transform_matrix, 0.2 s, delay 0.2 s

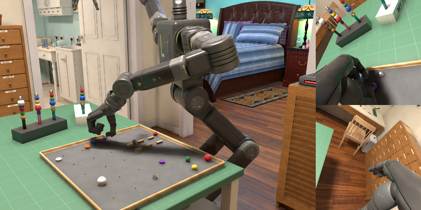R 416 -369 479, 0 0 -100, 100 0 0, 96, tips 15 -12 123, 21 106 124, 4 106 125, -13 107 122, -28 104 102. L 417 359 27, 0 0 -100, -80 60 0, 10, tips 17 -29 106, 17 -65 108, 7 -43 74, -10 -40 66, -21 -39 60. Base. Camera 479 1350 423, -24 -93 -28, -97 26 -1
right matrix: 0.000 1.000 0.004 0.416 1.000 0.000 0.002 -0.369 0.002 0.004 -1.000 0.479; gripper: 0.096; thumb: 0.015 -0.012 0.123; index: 0.021 0.106 0.124; middle: 0.004 0.106 0.125; ring: -0.013 0.107 0.122; little: -0.028 0.104 0.102
left matrix: -0.604 -0.797 0.003 0.417 -0.797 0.604 -0.001 0.359 -0.001 -0.003 -1.000 0.027; gripper: 0.010; thumb: 0.017 -0.029 0.106; index: 0.017 -0.065 0.108; middle: 0.007 -0.043 0.074; ring: -0.010 -0.040 0.066; little: -0.021 -0.039 0.060
base: 0.000 0.000 0.000

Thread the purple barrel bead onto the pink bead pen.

right matrix: 0.000 1.000 0.003 0.416 1.000 0.000 0.001 -0.369 0.001 0.003 -1.000 0.479
left matrix: -0.599 -0.801 0.002 0.417 -0.801 0.599 0.001 0.360 -0.002 -0.001 -1.000 0.027; middle: 0.007 -0.043 0.073
